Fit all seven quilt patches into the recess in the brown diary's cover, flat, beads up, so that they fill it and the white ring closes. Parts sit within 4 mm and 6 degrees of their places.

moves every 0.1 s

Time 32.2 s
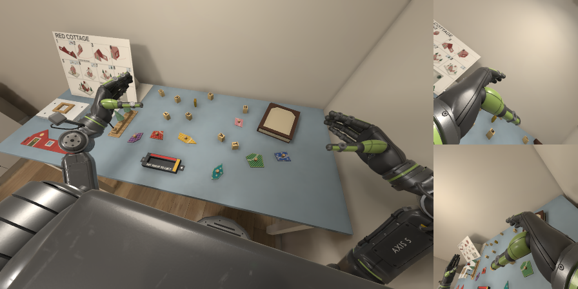C556 R574573310409508541541502591096t515488623i521606624m504606625r487607622l472604602e579627226 L432578353587501549546535418096t515512623i521394624m504394625r487393622l472396602e418623246

L501499500
R501497500 L501496500
R501489500e501491501 L500489500e499491500
R501481500e501482500 L500481500e500482500
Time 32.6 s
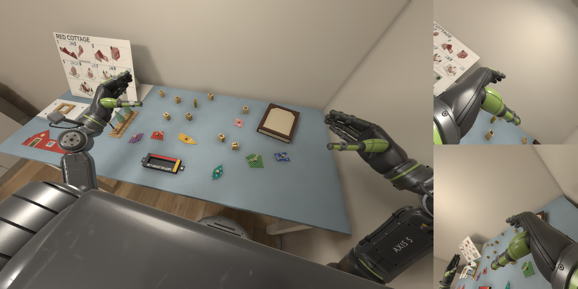C556 R574572310409508541541503591096t515488623i521606624m504606625r487607622l472604602e579628227 L432577354587500549546535418096t515512623i521394624m504394625r487393622l472396602e418624246

R500476500e500477500 L501476500e500477500
R500479500e499478499 L501478500e501478500
R500483499e497481498 L501483499e503481499
R501492499e497490498 L500492499e502490499
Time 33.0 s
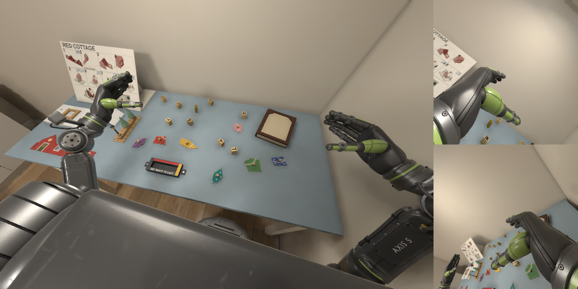C556 R574573310409508541541502591096t515488623i521606624m504606625r487607622l472604602e579628226 L432578353587501549545535418096t515512623i521394624m504394625r487393622l472396602e418623246

hold
hold
hold
hold
hold
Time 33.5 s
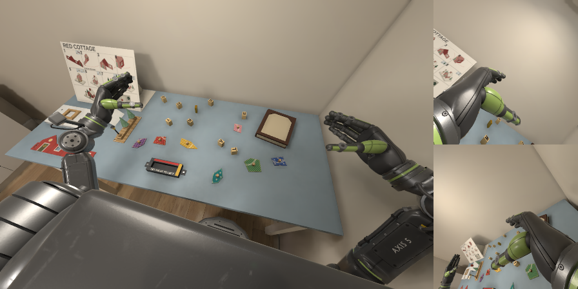C556 R574573310409508541542502591096t515488623i521606624m504606625r487607622l472604602e579627226 L432578353587501549546535418096t515512623i521394624m504394625r487393622l472396602e418623246

B500505500
B501515500
B503528500
L495501502 B504539500
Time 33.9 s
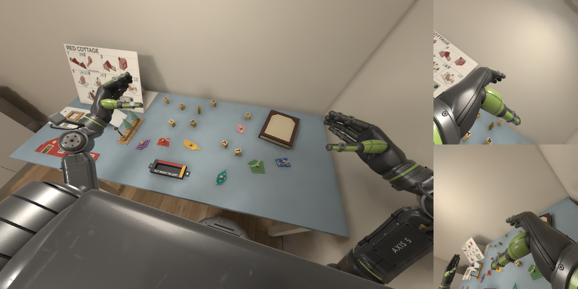C556 R574573311409508541542502591096t515488623i521606624m504606625r487607622l472604602e578627226 L431578354587501549545535418096t515512623i521394624m504394625r487393622l472396602e418623246

B504547499
B504554499
R500499500 B505558499
B505559500
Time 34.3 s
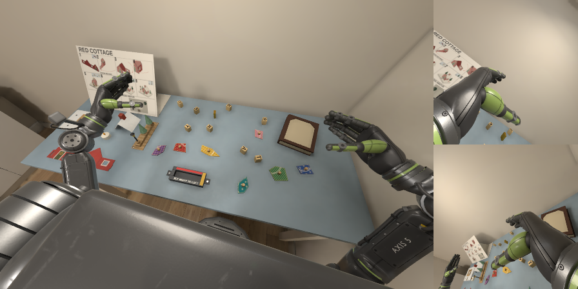C556 R574573310409508541541502591096t515488623i521606624m504606625r487607622l472604602e582627225 L432578354587501549546535418096t515512623i521394624m504394625r487393622l472396602e421623245

B505557500
B504553500
B504547499
B503539499
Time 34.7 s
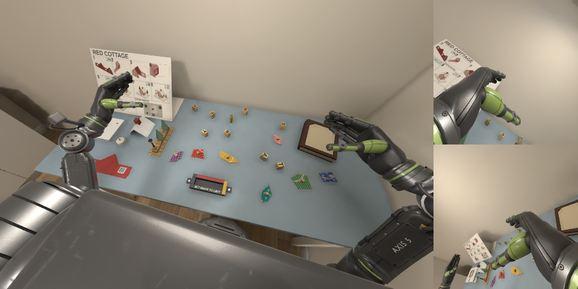C556 R575573310409508541542502591096t515488623i521606624m504606625r487607622l472604602e582627225 L433579353587500549546534418096t515512623i521394624m504394625r487393622l472396602e421623245

B502529500
B501517500
hold
hold
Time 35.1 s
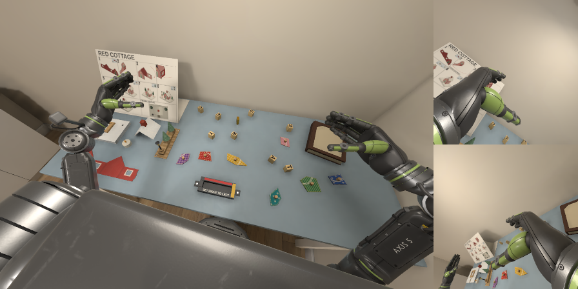C556 R575573310409508541542502591096t515488623i521606624m504606625r487607622l472604602e580627226 L433578353587500549545535418096t515512623i521394624m504394625r487393622l472396602e419623246

hold
hold
hold
hold
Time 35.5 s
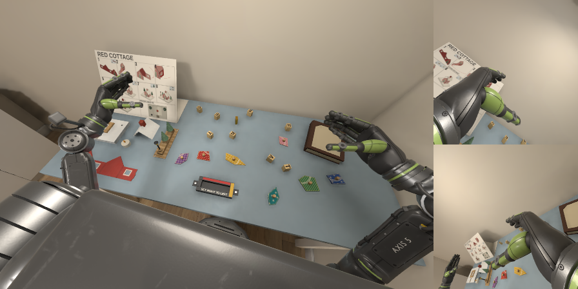C556 R574573310409508541542502591096t515488623i521606624m504606625r487607622l472604602e579627226 L432578353587501549546535418096t515512623i521394624m504394625r487393622l472396602e418623246

hold
hold
hold
hold
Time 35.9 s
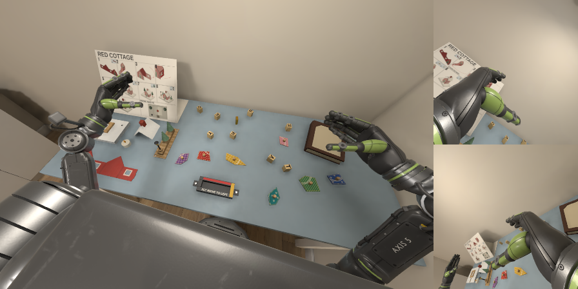C556 R574573310409508541542502591096t515488623i521606624m504606625r487607622l472604602e579627226 L432578353587501549546535418096t515512623i521394624m504394625r487393622l472396602e418623246

R500499500500500501500
R499497502501500502500
R499494505501501504500e500500501
R498492507501501507500e501500501
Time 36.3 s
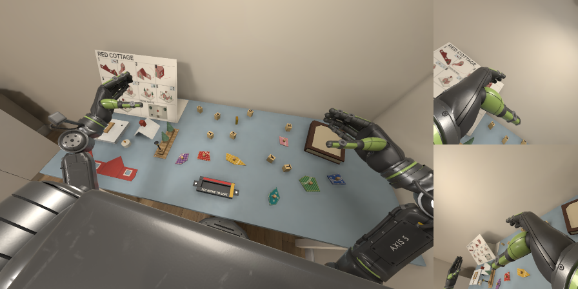C556 R574571312409504542542503591096t515488623i521606624m504606625r487607622l472604602e578627227 L432578353587501549546535418096t515512623i521394624m504394625r487393622l472396602e418623246

R498490508502501509500e500500502
R498487510503501511500e499500503
R497485512503501514500e499500504
R496483513503501516500e499500504
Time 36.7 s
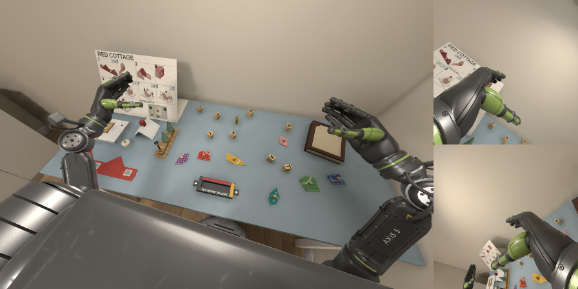C556 R572565317411486543542508591096t515488623i521606624m504606625r487607622l472604602e578627228 L432578353587501549546535418096t515512623i521394624m504394625r487393622l472396602e418623246

R496481514503501518500e499500505
R496480515503501520500e499499505
R496479515503500522500e498500506
R496478514504499524500e498500507
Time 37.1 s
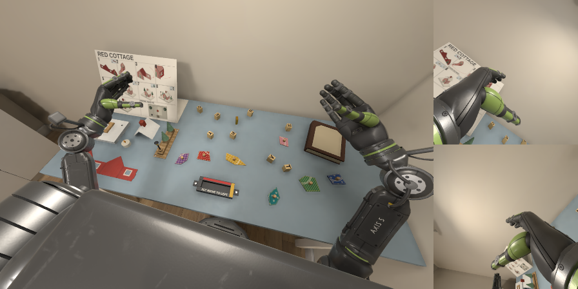C556 R571555323419458541538516591096t515488623i521606624m504606625r487607622l472604602e578627230 L432578353587501549546535418096t515512623i521394624m504394625r487393622l472396602e418623246

R497478514504498526500e497500507
R497479514504498528500e497499507
R497479512505497529500e498499507
R498481511505495530500e498500507
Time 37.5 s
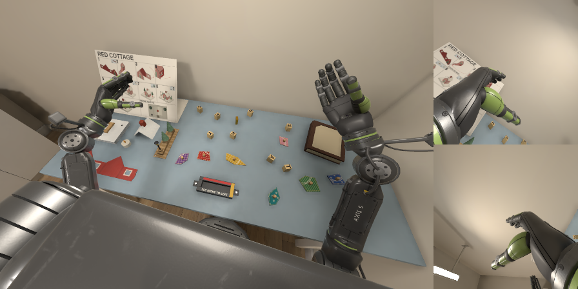C556 R570545329442426534525524594096t515488623i521606624m504606625r487607622l472604602e577626233 L432578353587501549546535418096t515512623i521394624m504394625r487393622l472396602e418623246

R498483509505494532500e497499508
R498485508506493533500e497499508
R498488506506491534500e497499509
R498492504507490534500e497499509
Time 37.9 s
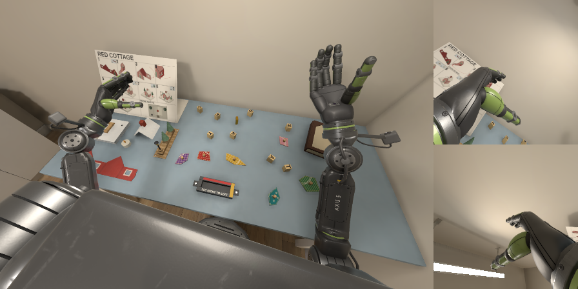C556 R570538332481404522500523597096t515488623i521606624m504606625r487607622l472604602e576626237 L432578353587501549546534418096t515512623i521394624m504394625r487393622l472396602e418623246

R498497502508490534500e496499508
R498501501508489535500
R497504498510487536500e496499508
R498508496511486537500e499498508
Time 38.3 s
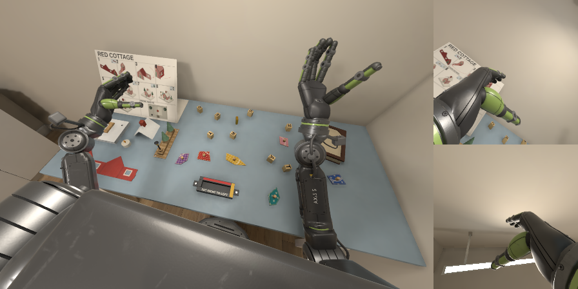C556 R570539332530405511475504597096t515488623i521606624m504606625r487607622l472604602e574626241 L432578353587501549546535418096t515512623i521394624m504394625r487393622l472396602e418623246

R501513494512486538500e498499507
R505518492513484541500e494500506
R509524490516483544500e492501504
R512529489518483547500e490501503
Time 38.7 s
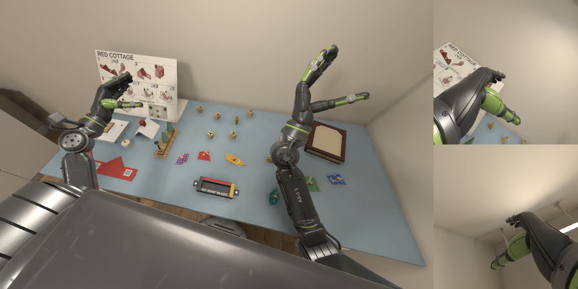C556 R574549329578438509461464585096t515488623i521606624m504606625r487607622l472604602e572626243 L432578353587500549546534418096t515512623i521394624m504394625r487393622l472396602e418623246

R515533490519484548500e488502501
R516535491520486548500e486502500
R516538492521488548500e485503499
R514539492522491547500e484503497
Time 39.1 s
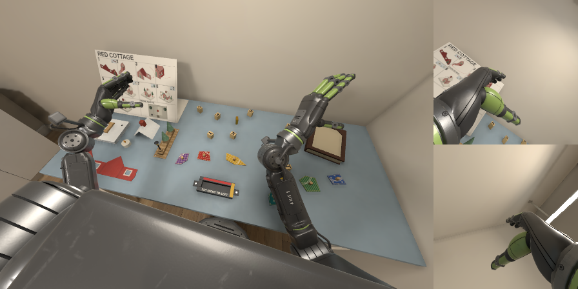C556 R582568326598500520487422561096t515488623i521606624m504606625r487607622l472604602e567626243 L432578353587501549546534418096t515512623i521394624m504394625r487393622l472396602e418623246

R511539491523494545500e483503496
R508538491523497543500e484502496
R505537491522500542500e484502496
R503535490521503540500e484501496
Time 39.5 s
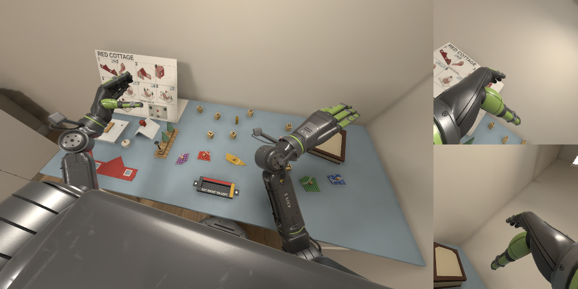C556 R584586323580550533540415534096t515488623i521606624m504606625r487607622l472604602e561628240 L432578353587501549546535418096t515512623i521394624m504394625r487393622l472396602e418623246

R500533489520505537500e485502495
R497531489519507534500e486502495
R496528489518509532500e487501496
R495526489516510529500e487500496
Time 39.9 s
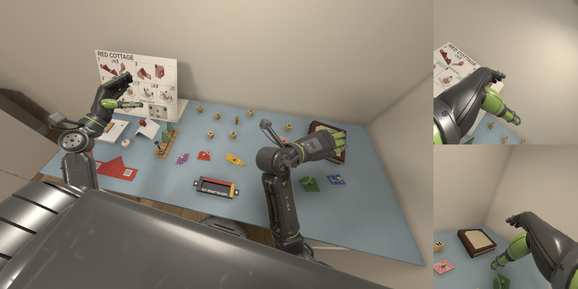C556 R581601319552574544579440507096t515488623i521606624m504606625r487607622l472604602e555628238 L432578353587500549546535418096t515512623i521394624m504394625r487393622l472396602e418623246

R494523488514511527500e488500497
R493521488513512524500e489500497
R493518489511512521500e490500497
R493516490509511519500e491500498
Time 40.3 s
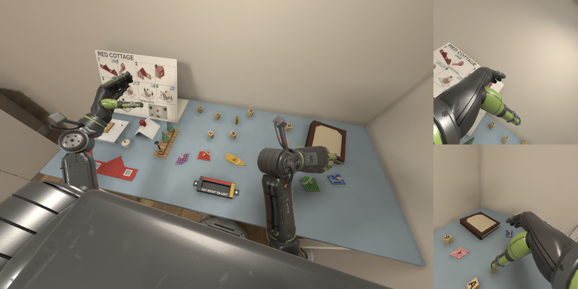C556 R578610315532580551595471485096t515488623i521606624m504606625r487607622l472604602e550628236 L432578353587500549546535418096t515512623i521394624m504394625r487393622l472396602e418623246

R494514490508510517500e492500498
R495511491506510514500e493500498
R495509492505509512500e494499499
R496507494504507509500e495499499
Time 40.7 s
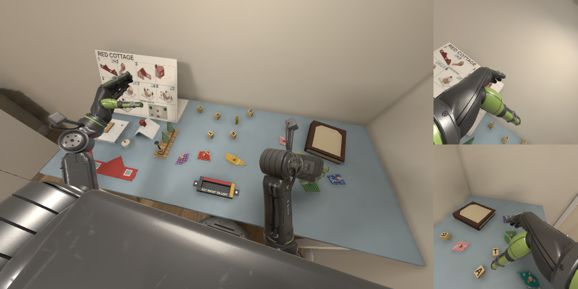C556 R575615312523581554595493470096t515488623i521606624m504606625r487607622l472604602e547628235 L432578353587501549546535418096t515512623i521394624m504394625r487393622l472396602e418623246

R497506495502505507500e496500499
R498504496501504505500e498500500
R499502497501503503500
hold
